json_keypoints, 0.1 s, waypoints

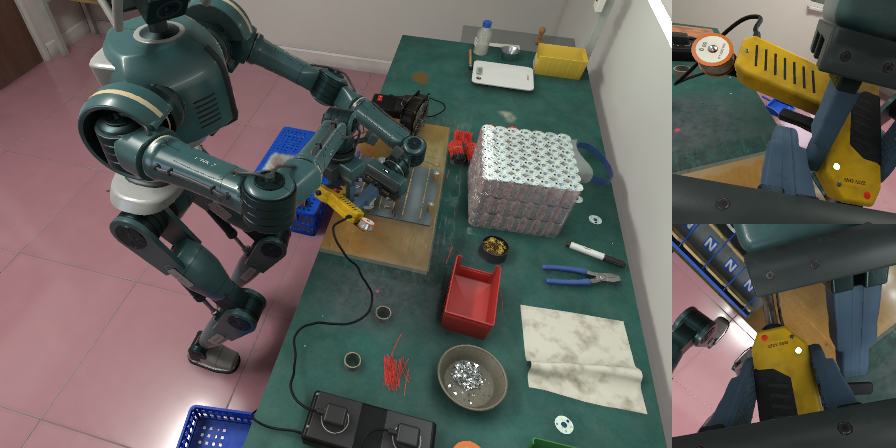R 415 -23 105, 4 3 -100, 83 -56 1, 46. L 459 -57 105, -54 -80 -25, -83 56 0, 0. Base. Camera 550 -822 868, -12 67 -73, 98 19 1
{"right": {"points": [410.7, -27.0, 224.4, 387.8, -4.7, 104.2, 442.5, -41.3, 105.0]}, "left": {"points": [524.3, 39.5, 135.4, 451.2, -51.2, 104.9, 467.8, -62.4, 105.0]}, "base": [0.0, 0.0, 0.000]}

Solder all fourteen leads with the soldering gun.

{"right": {"points": [410.4, -26.3, 225.4, 391.5, -7.4, 105.1, 438.5, -38.8, 106.0]}, "left": {"points": [524.3, 40.2, 135.7, 449.5, -49.2, 104.7, 469.3, -62.6, 104.7]}, "base": [0.3, -0.1, 0.000]}
